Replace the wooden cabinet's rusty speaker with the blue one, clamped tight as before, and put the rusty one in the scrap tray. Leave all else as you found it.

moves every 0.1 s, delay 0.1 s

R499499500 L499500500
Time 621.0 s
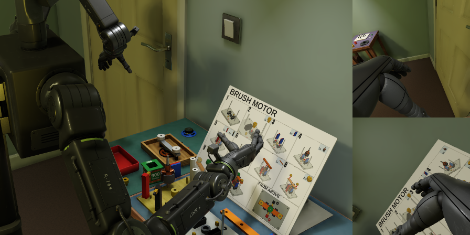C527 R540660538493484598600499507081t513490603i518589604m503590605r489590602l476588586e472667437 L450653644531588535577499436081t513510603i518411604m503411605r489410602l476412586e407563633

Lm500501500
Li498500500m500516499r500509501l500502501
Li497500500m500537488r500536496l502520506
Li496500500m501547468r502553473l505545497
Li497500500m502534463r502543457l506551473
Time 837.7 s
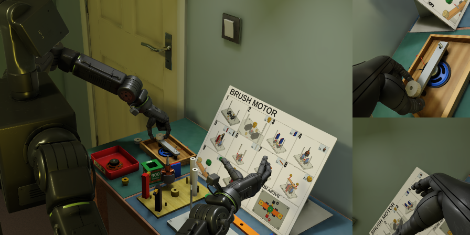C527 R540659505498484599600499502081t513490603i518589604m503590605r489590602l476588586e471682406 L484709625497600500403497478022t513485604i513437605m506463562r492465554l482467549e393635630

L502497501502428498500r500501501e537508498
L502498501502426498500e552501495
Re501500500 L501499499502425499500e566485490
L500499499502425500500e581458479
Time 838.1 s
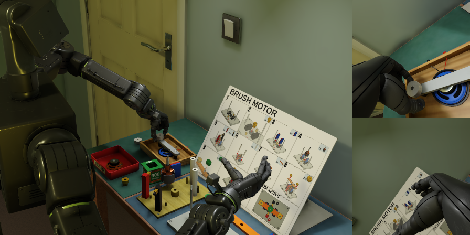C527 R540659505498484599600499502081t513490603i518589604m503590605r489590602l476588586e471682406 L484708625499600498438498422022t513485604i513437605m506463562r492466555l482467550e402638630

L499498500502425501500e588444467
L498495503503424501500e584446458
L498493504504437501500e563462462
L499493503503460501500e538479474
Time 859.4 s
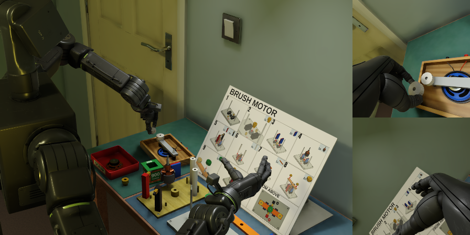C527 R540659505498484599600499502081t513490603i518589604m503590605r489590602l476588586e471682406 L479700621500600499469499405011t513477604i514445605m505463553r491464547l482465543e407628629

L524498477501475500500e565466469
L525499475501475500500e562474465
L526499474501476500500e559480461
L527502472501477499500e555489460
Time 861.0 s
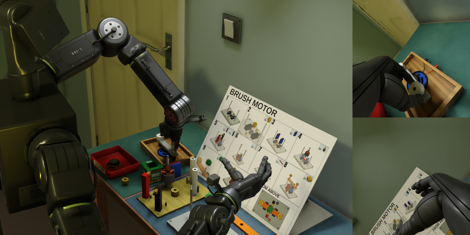C527 R540659505498484599600499502081t513490603i518589604m503590605r489590602l476588586e471682406 L497704604500600501527501404011t515477604i514445605m505463553r491464547l482465543e449613603

L498504500
L498505500
L498506500
L498507500
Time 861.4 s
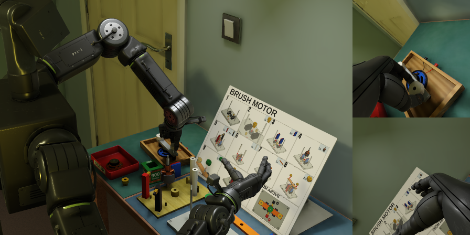C527 R540659505498484599600499502081t513490603i518589604m503590605r489590602l476588586e471682406 L497705604500600501527501404011t515477604i514445605m505463553r491464547l482465543e449614603

L499499500t500482494
hold
hold
hold
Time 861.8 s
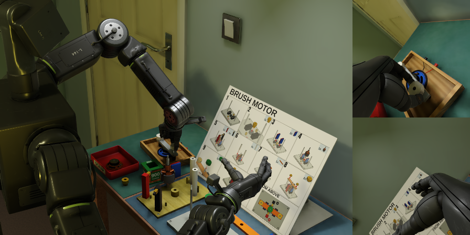C527 R540660505498484599600499502081t513490603i518589604m503590605r489590602l476588586e471682406 L497705604500600501527501404011t514477604i514445605m505463553r491464547l482465543e449614603

hold
hold
L498500500
hold
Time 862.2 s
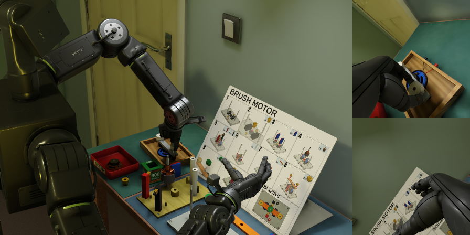C527 R540659505498484599600499502081t513490603i518589604m503590605r489590602l476588586e471682406 L497705603500600501527501404011t514477604i514445605m505463553r491464547l482465543e449614603

L498501500
hold
hold
hold
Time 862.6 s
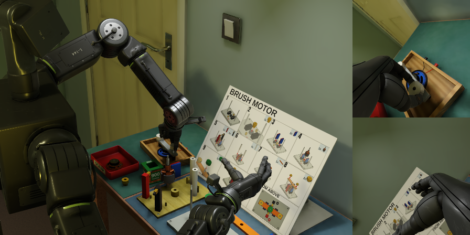C527 R540659505498484599600499502081t513490603i518589604m503590605r489590602l476588586e471682406 L497705603500600501527501404011t514477604i514445605m505463553r491464547l482465543e449614603

L499501501
L499500501
L499499500
hold
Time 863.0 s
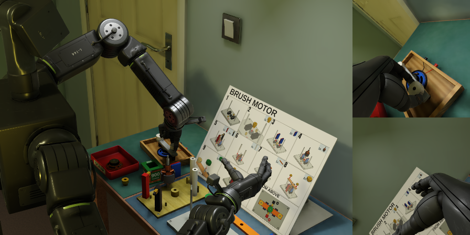C527 R540659505498484599600499502081t513490603i518589604m503590605r489590602l476588586e471682406 L497705603500600501527501404011t514477604i514445605m505463553r491464547l482465543e449614603

L499498499
L498498499
L498499499
L498500500
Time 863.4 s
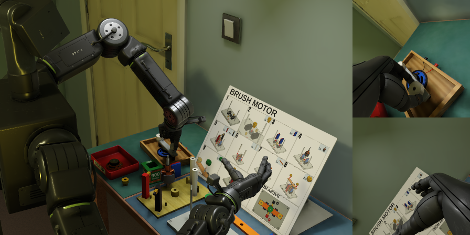C527 R540659505498484599600499502081t513490603i518589604m503590605r489590602l476588586e471682406 L497705603500600501527501404011t514477604i514445605m505463553r491464547l482465543e449614603

L499501500
L499502501
L499502500
hold
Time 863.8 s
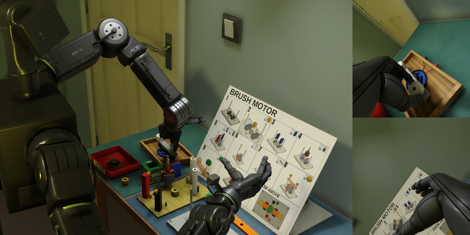C527 R540659505498484599600499502081t513490603i518589604m503590605r489590602l476588586e471682406 L497705603500600501527501404011t514477604i514445605m505463553r491464547l482465543e449614603

hold
L498501501
L498500502
hold
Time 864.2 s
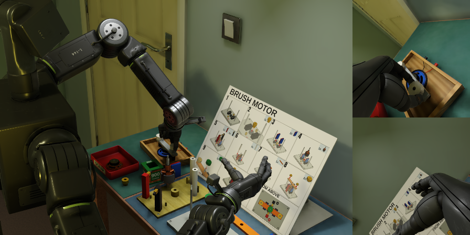C527 R540659505498484599600499502081t513490603i518589604m503590605r489590602l476588586e471682406 L496705603500600501527501404011t514477604i514445605m505463553r491464547l482465543e449614603

L499499502
L500497501
L499498500
L499499500
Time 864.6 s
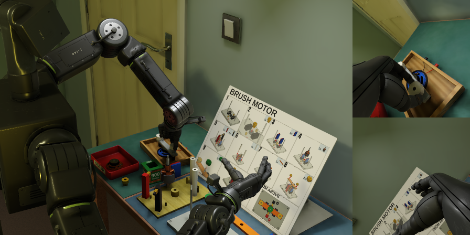C527 R540659505498484599600499502081t513490603i518589604m503590605r489590602l476588586e471682406 L497705604500600501527501404011t514477604i514445605m505463553r491464547l482465543e449614604

L499501500
hold
L499502500
hold
